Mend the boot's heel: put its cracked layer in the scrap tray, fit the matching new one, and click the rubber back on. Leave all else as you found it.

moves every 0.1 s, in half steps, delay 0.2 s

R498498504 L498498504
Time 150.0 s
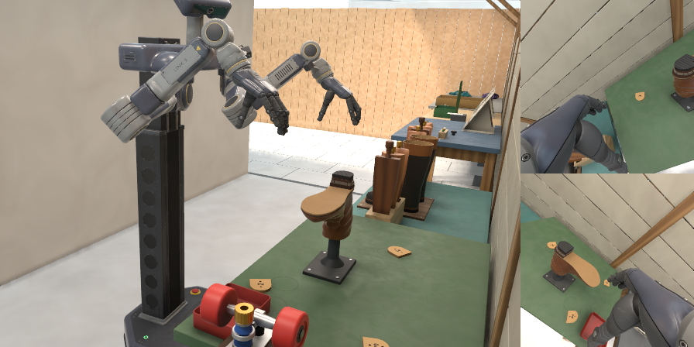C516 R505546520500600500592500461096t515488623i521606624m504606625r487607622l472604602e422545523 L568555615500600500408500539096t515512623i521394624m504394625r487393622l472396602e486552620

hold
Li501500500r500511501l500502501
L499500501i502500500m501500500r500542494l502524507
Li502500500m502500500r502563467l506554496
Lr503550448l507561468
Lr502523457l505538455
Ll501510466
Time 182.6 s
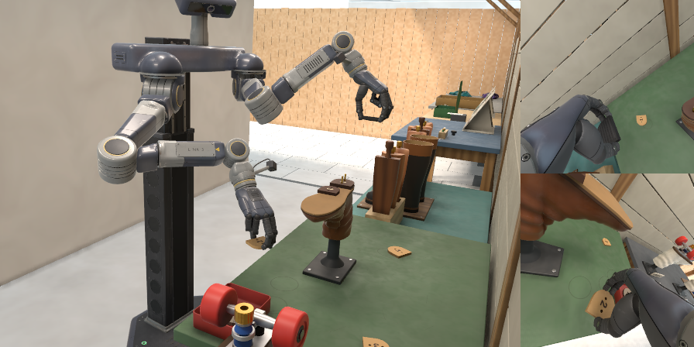C516 R507619520501600498557498418050t515514625i524579625m506579625r490543556l478542551e418569515 L588548588501600499412501547044t515483624i524423625m506423625r490457556l478458551e506543594

R510444531500464500500e496456484
R513446532500464500500e500458486
R514446533500464500500e500460486
R516446532500464500500
R522446529500464500500
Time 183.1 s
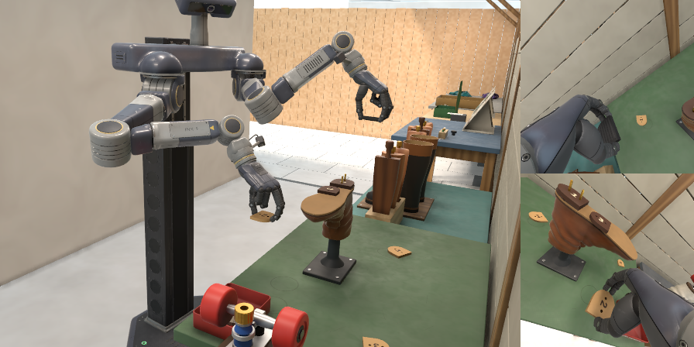C516 R510604528501600499582499443050t515514625i524579625m506579625r490543556l478542551e416558512 L588548588501600499412501547044t515483624i524423625m506423625r490457556l478458551e506543594

R524446529501462501500
R527448526501462501500
R527452524501466499500
R516472515501480499500
R504490507e504492499
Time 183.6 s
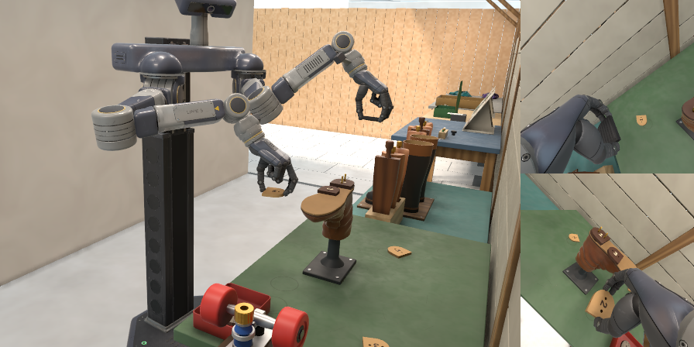C516 R517589536501600499597499476050t515514625i524579625m506579625r490543556l478542551e419548508 L588548588501600499412501547044t515483624i524423625m506423625r490457556l478458551e506543594

Re503496500
hold
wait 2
R500500503
R499502501
Lt505458485
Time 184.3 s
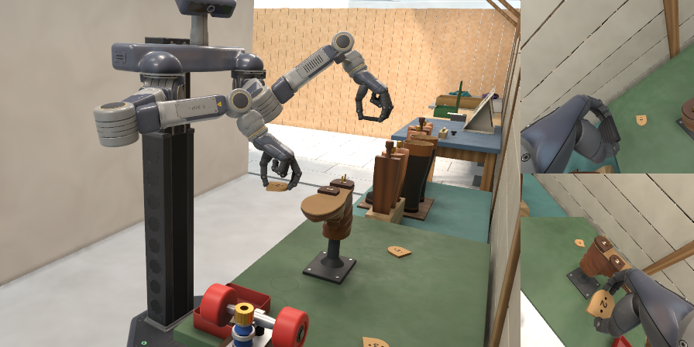C516 R518587537501600500598499481050t515514625i524579625m506579625r490543556l478542551e421546508 L588548588501600499412501547044t515483624i524423625m506423625r490457556l478458551e506543594

hold
hold
R517478512500484500500
R533458521500468500500
R543454523499462499500
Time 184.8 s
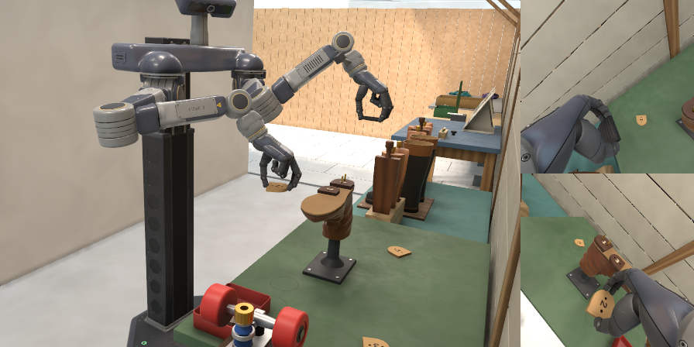C516 R518587537501600500598499481050t515514625i524579625m506579625r490543556l478542551e421546508 L588548588501600499412501547044t515483624i524423625m506423625r490457556l478458551e506543594

R546458520499462499500
R547460519500464500500e558482498
R549464514500464500500e561484501
R552468512500464500500
R555474512500464500500
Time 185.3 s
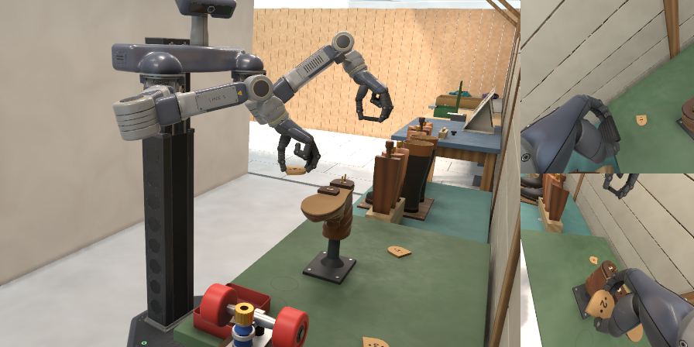C516 R531576542501600500598499518050t515514625i524579625m506579625r490543556l478542551e433542507 L588548588501600499412501547044t515483624i524423625m506423625r490457556l478458551e506543594

R556480510500462500500
R559482508499462499500
R562486505499464499500
R562490502499464499500
R561494501499464499500
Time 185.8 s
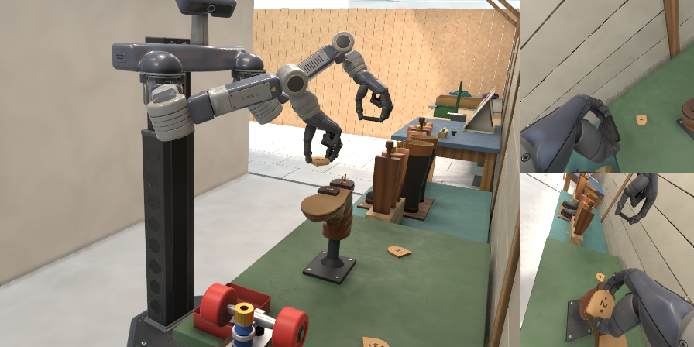C516 R547570544501600500586499551050t515514625i524579625m506579625r490543556l478542551e452541509 L588548588501600499412501547044t515483624i524423625m506423625r490457556l478458551e506543594

R561500498500464500500
R561504498500464500500
R560506496499464499500
R551508496499468499500
R540508496499474499500
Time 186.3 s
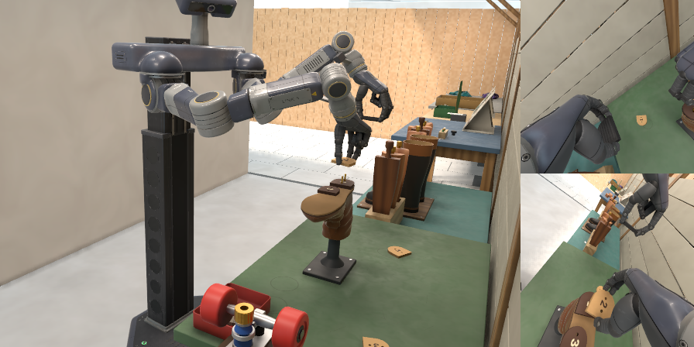C516 R564570543500600501563499578050t515514625i524579625m506579625r490543556l478542551e474539520 L588548588501600499412501547044t515483624i524423625m506423625r490457556l478458551e506543594

R524506497497484500500
R511504498497492500500
R504502499499496499500
hold
hold
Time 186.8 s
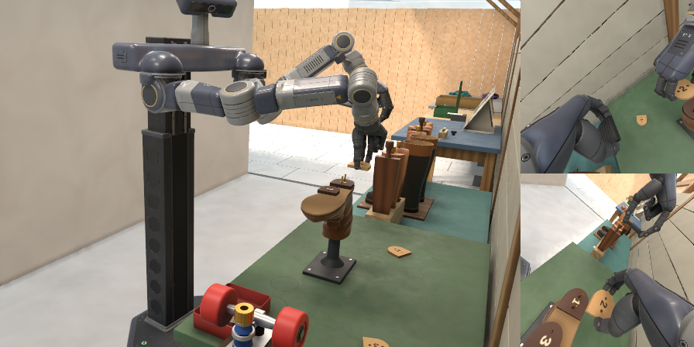C516 R573571542500600501547499588050t515514625i524579625m506579625r490543556l478542551e490534535 L588548588501600499412501547044t515483624i524423625m506423625r490457556l478458551e506543594

hold
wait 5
R494498503
hold
hold
R496500504
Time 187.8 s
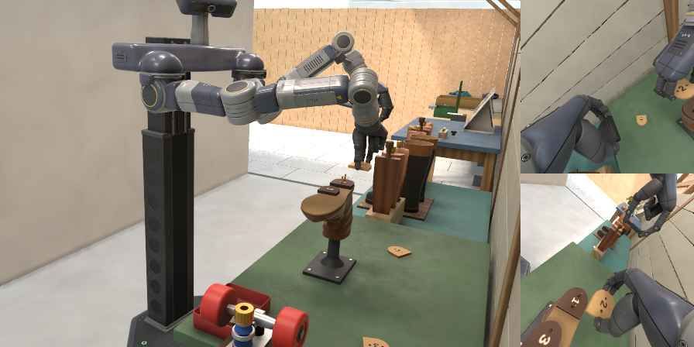C516 R573571542501600500547499588050t515514625i524579625m506579625r490543556l478542551e491534535 L588548588501600499412501547044t515483624i524423625m506423625r490457556l478458551e506543594

hold
hold
R491502505500498500500
R484506509
R475512515e477516472 Le503498500
